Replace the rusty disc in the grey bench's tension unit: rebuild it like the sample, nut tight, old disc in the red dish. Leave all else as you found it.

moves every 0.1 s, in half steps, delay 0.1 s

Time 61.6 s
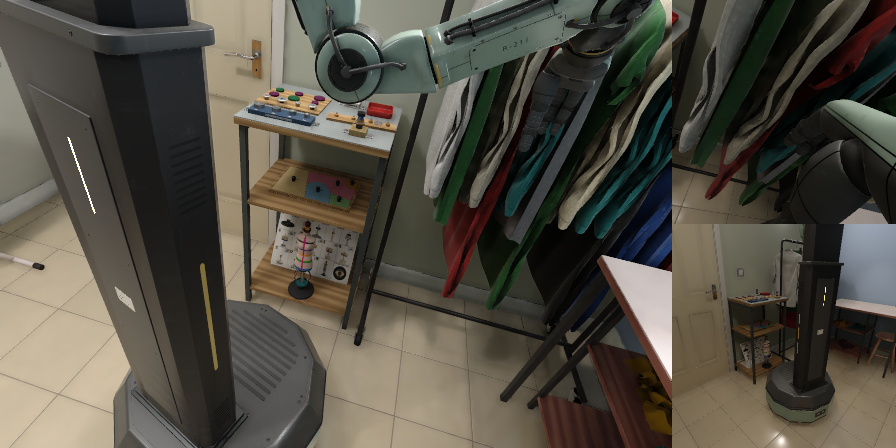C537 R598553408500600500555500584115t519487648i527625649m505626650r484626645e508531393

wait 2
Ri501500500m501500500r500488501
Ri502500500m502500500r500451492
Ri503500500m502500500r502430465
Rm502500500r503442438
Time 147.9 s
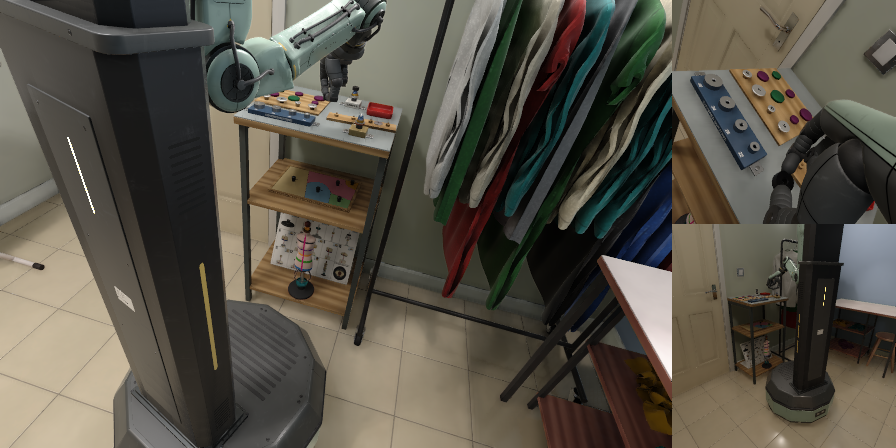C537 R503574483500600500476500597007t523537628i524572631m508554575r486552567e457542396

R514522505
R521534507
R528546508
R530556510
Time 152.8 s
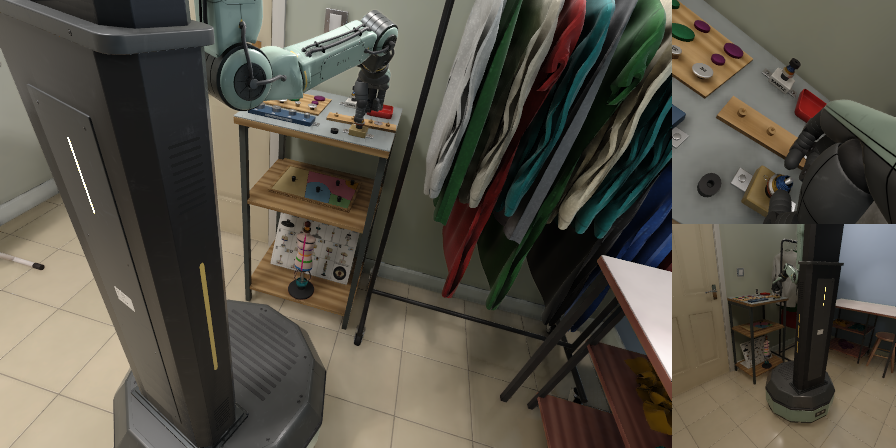C537 R527587488500600498526502597014t522533628i523579631m508552590r487548580e462542401

Ri501495500
Ri500495500
Rt500502500i500495500
Rt500502500i500495500
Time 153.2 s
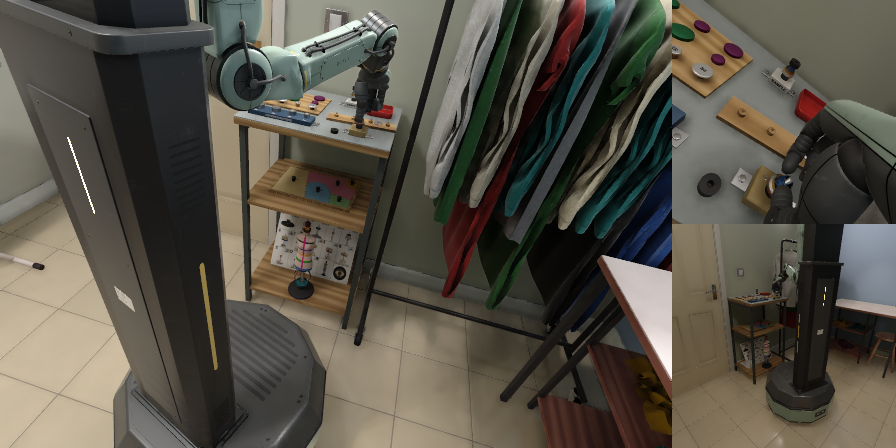C537 R527587488500600498526502597006t522537628i524573631m508552590r487548580e462542401

Rt500503500i501495500
Rt500499500i500499500
Rt500502498i500497498m500500498r500500498
Rt501505497i501495496m500499496r500500496
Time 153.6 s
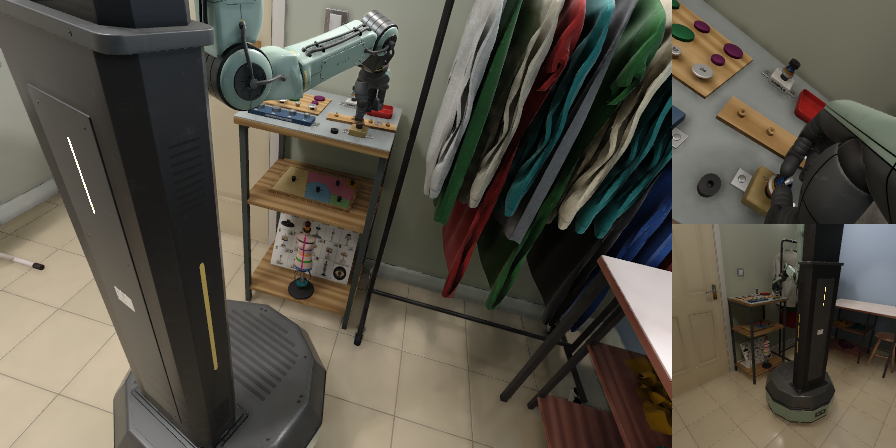C537 R527587488500600498526502597004t522538629i524569632m508552590r487548580e462542401

Rt501506497i501494496
Ri501495497m500500496r500500496
R500500500t501507498i501494498m500500496r500500497
Rm500500496r500500497
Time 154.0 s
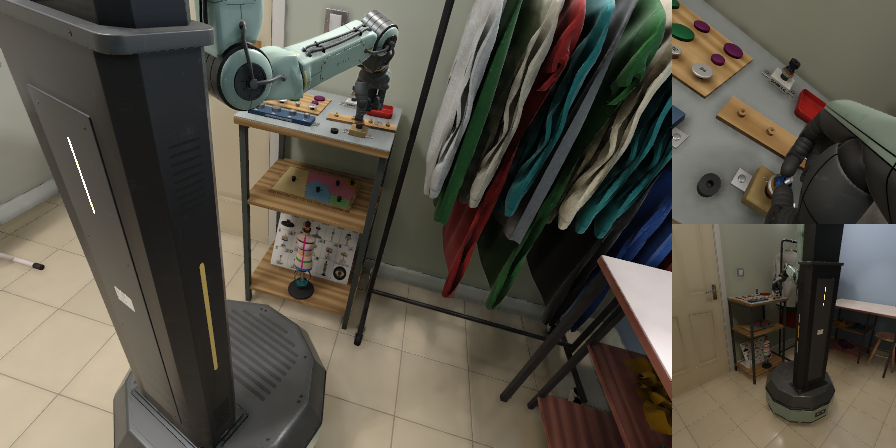C537 R527587488500600498526502597003t522538628i525568630m508551585r487548576e462542401

Rm500500496r500501497
hold
Rt501507497m500500496r500501497
R500500500
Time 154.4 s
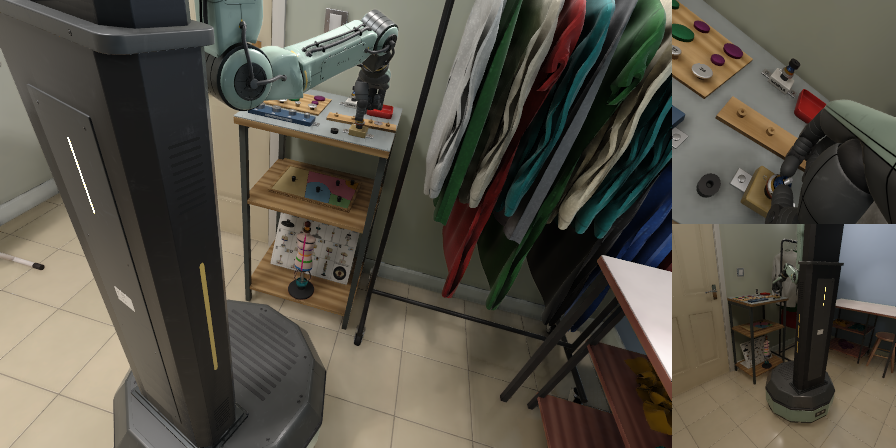C537 R527586488500600498526502597003t522538629i524568630m508552580r487549572e462542401

Rm500501497r500501497
hold
R500498500
Rm500502499r500501499
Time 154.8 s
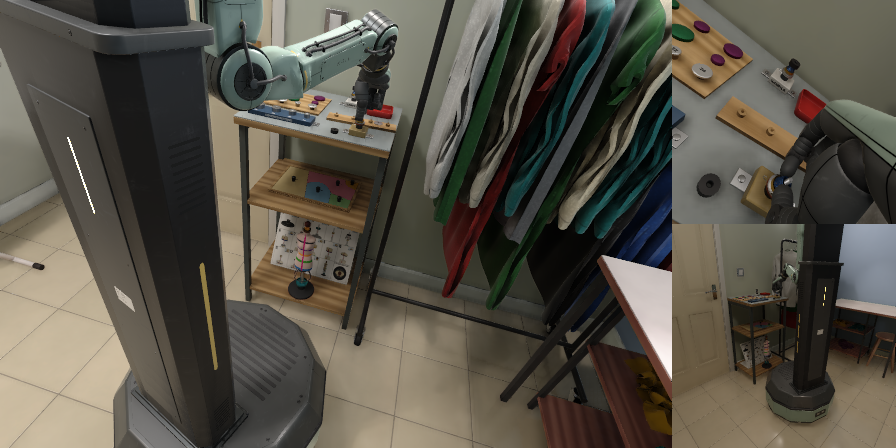C537 R527586488500600498526502597003t522538629i524568631m508553577r487550569e462542401

R500496500
R500494500
R500494500
R500494500
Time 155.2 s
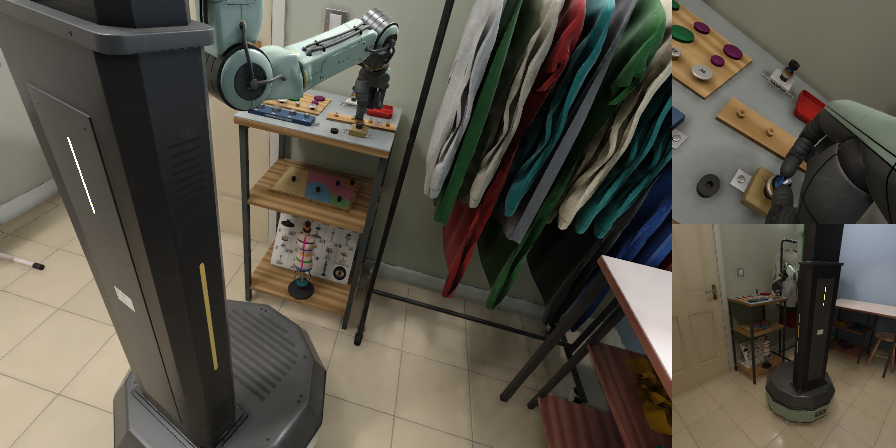C537 R527586488499600498526502597004t522538629i524568631m508554576r486551568e462542401

R500494500
Rt501508497i501493497
hold
hold
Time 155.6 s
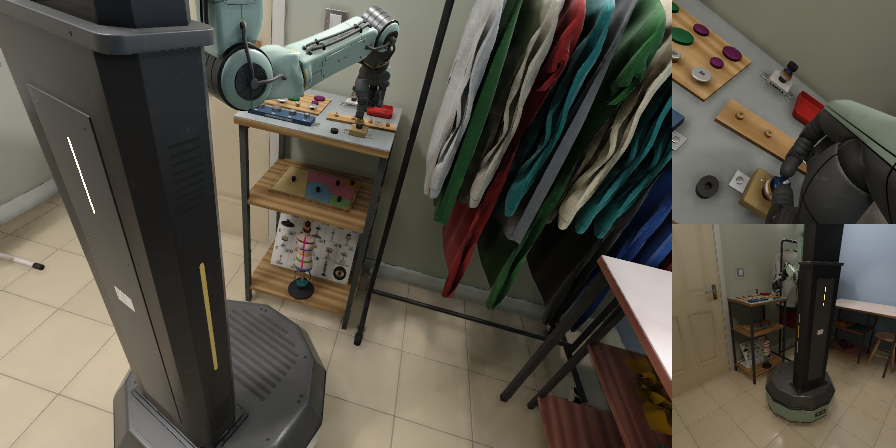C537 R527585488500600498526502597003t522539629i524568631m508554576r486551568e462542401

hold
R500504500
R500508500t501506497i501495497
R500506500t500502499i500498499
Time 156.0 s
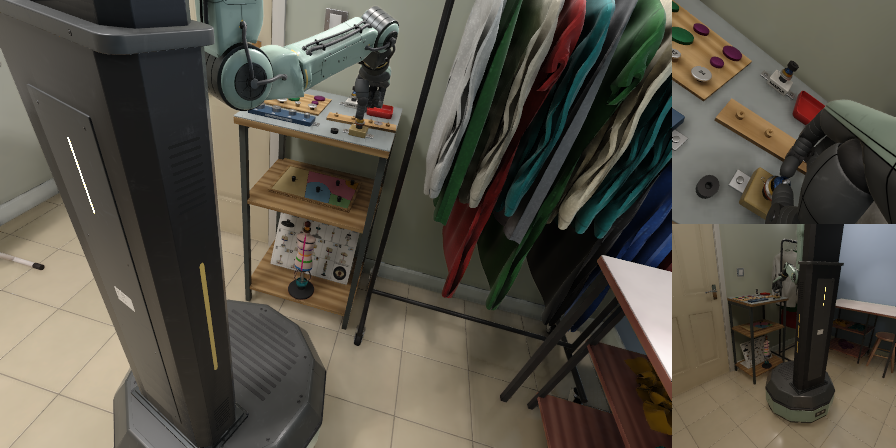C537 R527585488499600498526502597003t522539629i524568631m508554576r486551568e462542401

Rt500499500i500501500
hold
Rt500498500
Ri500502500
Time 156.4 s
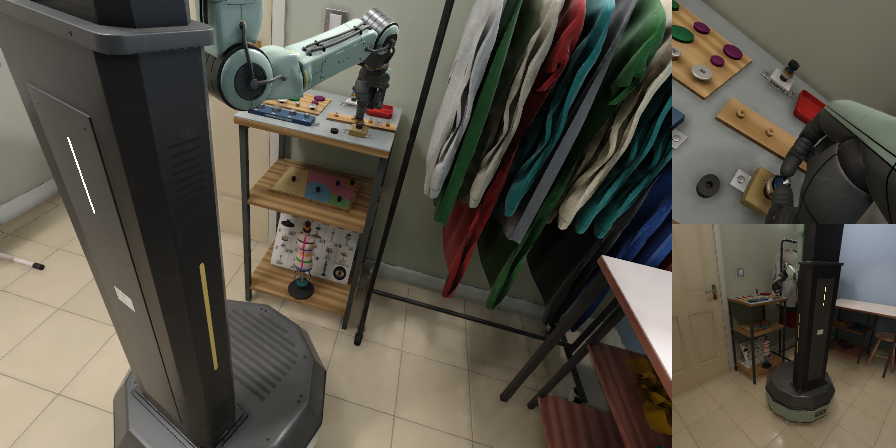C537 R527586488500600498526502597004t522538629i524569631m508554576r486551568e462542401

Rt500497500i499506500m500499505r500499504
Rt500496500i499508499m500499507r500499506
Rt500497500m500500507r500499506
Rt501500500m499500507r500499506
